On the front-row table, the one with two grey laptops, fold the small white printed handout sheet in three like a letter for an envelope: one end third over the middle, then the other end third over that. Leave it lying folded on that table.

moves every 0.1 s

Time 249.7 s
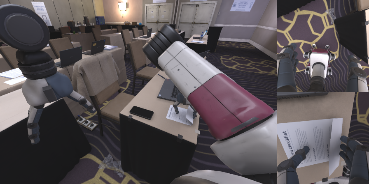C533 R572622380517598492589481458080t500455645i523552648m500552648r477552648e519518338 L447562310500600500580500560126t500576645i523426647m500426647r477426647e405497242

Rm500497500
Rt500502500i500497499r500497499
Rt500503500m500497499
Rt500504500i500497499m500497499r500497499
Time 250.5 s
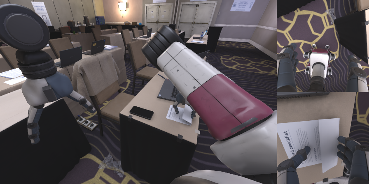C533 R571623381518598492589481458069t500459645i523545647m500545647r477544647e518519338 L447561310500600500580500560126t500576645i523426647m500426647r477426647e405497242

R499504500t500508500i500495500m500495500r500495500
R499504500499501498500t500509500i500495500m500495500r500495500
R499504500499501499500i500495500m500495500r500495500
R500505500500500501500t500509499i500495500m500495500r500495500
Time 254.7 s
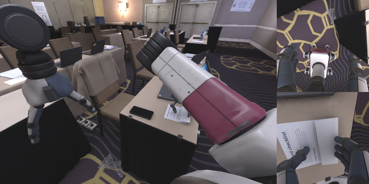C533 R569622382523597490588475459062t500457644i523537647m500537646r477537646e514522337 L447562310500600500580500560126t500576645i523426647m500426647r477426647e406497243

R497505501495501492500t500509501i500494500m500494500r500494500
R499505500496500494500t500505501i500497500m500497500r500497500
R502506499498500496500t500505501i500499500r500499500
Ri500499500m500499500r500499500
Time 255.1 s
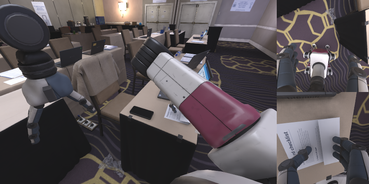C533 R567622383528595488586470459054t500462644i523533647m500533646r477533647e510525336 L447562310500600500580500560126t500576645i523426647m500426647r477426647e406497243

Rt500501501i500501500m500500501r500501500
Rt500502500i500499500m500499500r500499500
Rt500503500
R505506498499500499500t500502501i500501500m500501500r500501500
R506505497t500499501i500505500m500505500r500505500
R506504497499499500500t500498501i500506500m500506500r500506500
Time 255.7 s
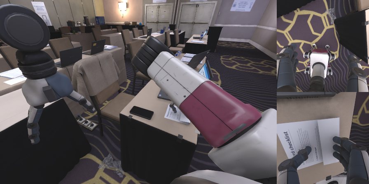C533 R568622382527596488587471459057t500460645i523535647m500535647r477535647e511525336 L447562310500600500580500560126t500576645i523426647m500426647r477426647e405497242

R505504498499499500500t500497501i500507500m500507500r500507500
R505504498499499500500t500496500i500506500m500506500r500506500
R505503497500500500500t500494500i500506500m500506500r500506500
R505503497500500501500t500494500i500505500m500505500r500505500
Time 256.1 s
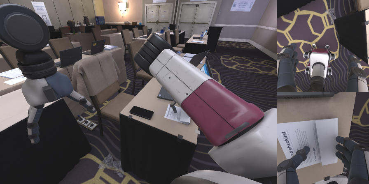C533 R569622382525596489588473460069t500456644i523542647m500542647r477542647e512523336 L447561310500600500580500560126t500576645i523426647m500426647r477426647e405497242

R504503498500499502500t500493500i500505500m500505500r500505500
R504503498501499502500t500493501i500504500m500504500r500504500
R504503498501500502500t500491500i500505500m500505500r500505500
R503503498501500503500t500490500i500505500m500505500r500505500
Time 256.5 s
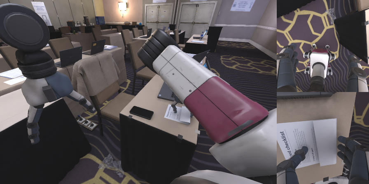C533 R570622381521597491589477460079t500451645i523547647m500547647r477547647e515521337 L447561310500600500580500560126t500576645i523426647m500426647r477426647e405497242

R503503498501500504500t500491500
R502504499502500505500t500492500
R501504499502500505500t500501500i500499500m500499500r500499500
R499504500501500503500t500507500i500497500m500497500r500497500
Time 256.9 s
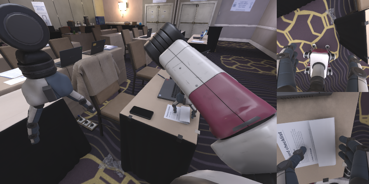C533 R571623381514599494590485459084t500447645i523549647m500549647r477549647e519517338 L447561310500600500580500560126t500576645i523426647m500426647r477426647e405497242

R498503501t500506500i500495500m500495500r500495500
R497502501499500499500i500499500m500499500r500499500
R498501501499500498500t500499500i500499500m500499500r500499500
R498501501499500497500t500503500i500496500m500496500r500496500
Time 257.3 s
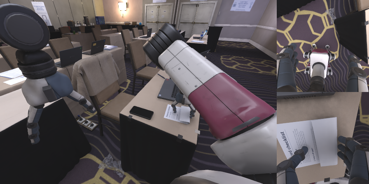C533 R570623381515599494590484459078t500451645i523546647m500546647r477546647e519518338 L447561310500600500580500560126t500576645i523426647m500426647r477426647e405497242

R497502501t500503500i500495500m500495500r500495500
R497502502t500503500i500495500m500495500r500495500
R498503501t500503500i500495500m500495500r500495500
R498503501500500501500t500505500i500495500m500495500r500495500
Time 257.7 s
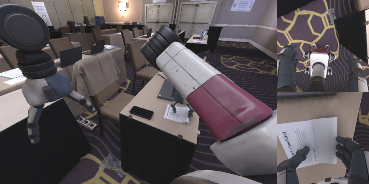C533 R568623382516599493590483460067t500456645i523541647m500541647r477541647e517519337 L447561310500600500580500560126t500576645i523426647m500426647r477426647e405497242

R498504501501500503500t500505500i500495500m500495500r500495500
R499505500502500506500t500505500i500495500m500495500r500495500
R500505500503500508500t500505501i500495500m500495500r500495500
R500504500503500507500t500505501i500495500m500495500r500495500
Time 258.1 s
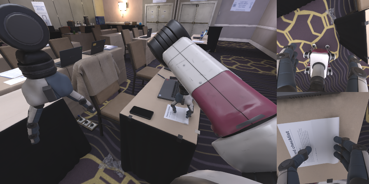C533 R568624382507600497591493459056t500462645i523535647m500535647r477535647e522516338 L447561310500600500580500560126t500576645i523426647m500426647r477426647e405497242

R499503500502500504500i500495500m500495500r500495500
R498503501t500505500i500495500m500495500r500495500
R498502501t500505500i500495500m500495500r500495500
R497502501499500499500t500505500i500495500m500495500r500495500
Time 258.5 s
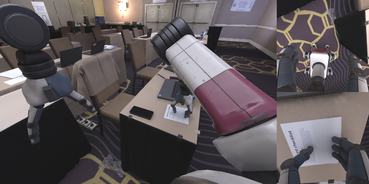C533 R567624383504600498591495459046t500466645i523530647m500530647r477530647e524514338 L447561310500600500580500560126t500576645i523426647m500426647r477426647e405497242

R497502501499500498500t500505500i500495500m500495500r500495500
R497502501t500505500i500495500m500495500r500495500
R498503501t500505500i500495500m500495500r500495500
R499504501501500503500t500505500i500496500m500496500r500496500
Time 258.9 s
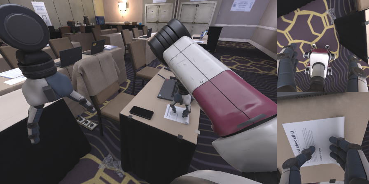C533 R565624383505600498591494459035t500472645i523524647m500524647r477524647e522515338 L447561310500600500580500560126t500576645i523426647m500426647r477426647e405497242

R500505500502500506500t500504500i500497500r500497500
Rt500500501i500499500m500499500r500499500e516493503
Rt500503499i500498499m500498499r500498499
Rt500506498i500496499m500496499r500496499
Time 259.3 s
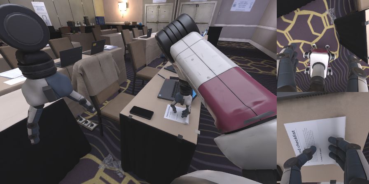C533 R565624383501600500591499459030t500474644i523522646m500522646r477522646e527513339 L447561310500600500580500560126t500576645i523426647m500426647r477426647e405497242

Rt500508498i500495499m500495499r500495499
hold
Rt500506499
R500502500501500501500t500497502i500503501m500503501r500503501
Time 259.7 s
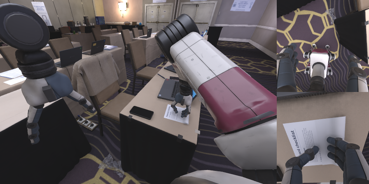C533 R565625383501600500591499459020t500481643i523519646m500519646r477519645e527513339 L447561310500600500580500560126t500576645i523426647m500426647r477426647e405497242

R502502498501509501500i500504501m500504501r500504501
R503502496500518501500m500505502r500505502
R503503496500514500500i500504502
Rm500504501
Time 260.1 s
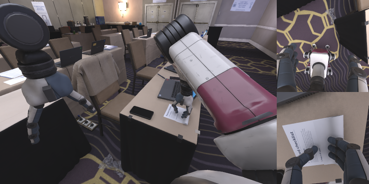C533 R566624382501600500583500445025t500478645i523521647m500521646r477521646e526513339 L447561310500600500580500560126t500576645i523426647m500426647r477426647e405497242

Ri500503501r500504501
R500500500500500500500t500497501i500504501m500504501
Rm500504501
hold
Rt500499500i500502500m500501500
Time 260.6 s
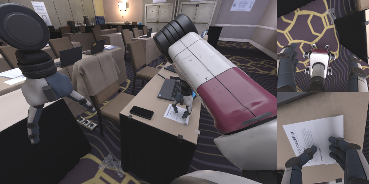C533 R566624382501600500583499445030t500476645i523523647m500524647r477524647e526513338 L447561310500600500580500560126t500576645i523426647m500426647r477426647e405497242

hold
Rt500501500r500500501
R501503499500503501500i500499500m500499500
R503504497500507501500m500498500r500499501
R504505495500516501500i500498500
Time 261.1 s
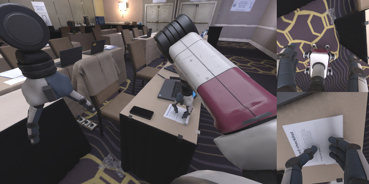C533 R567624382500600500581500441029t500476645i523522647m500523647r477523647e526513339 L447561310500600500580500560126t500576645i523426647m500426647r477426647e405497242

R505505493500525500500
R505505492500529500500r500501501
R504505491500530500500i500501500
R504505492500530501500m500501500
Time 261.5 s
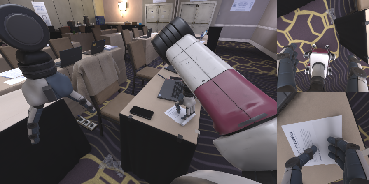C533 R569624380500600500553500415028t500476645i523520647m500521647r477521647e524514339 L447561310500600500580500560126t500576645i523426647m500426647r477426647e405497242

R503505493500530500500t500501499i500502500r500502500
R502505495500530500500
R501504496500530500500i500503500
R500504497500530500500m500502500r500502501
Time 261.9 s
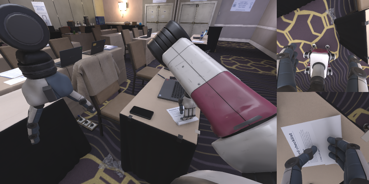C533 R570624377500600500513500401027t500476645i523520646m500521646r477522646e522516338 L447561310500600500580500560126t500576645i523426647m500426647r477426647e405497242

R499504498500530500500r500502501
R498504499500530500500i500504501
R497504500500531500500i500504501m500501501
R496504501500531500500r500500501
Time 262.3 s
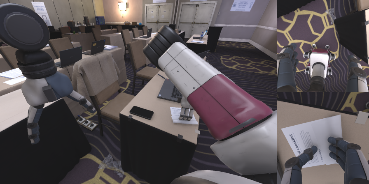C533 R569624377500600500471500404029t500477644i523521646m500523646r477524646e518519338 L447561310500600500580500560126t500576645i523426647m500426647r477426647e405497242

R496504501500530500500r500499501
R497504502500530500500e495505499
R497504503500530500500i500503501r500498501e495505499
R497504503501530499500e494507499
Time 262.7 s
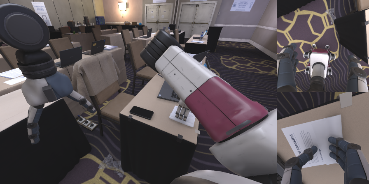C533 R568624377499600499438499422029t500477644i523522646m500523647r477524647e517521338 L447561310500600500580500560126t500576645i523426647m500426647r477426647e405497242

R498504503501530499500m500499500r500497500
R498505504500530499500
R499505504500531499500i500502501r500496500
R499504504500531499500m500498500
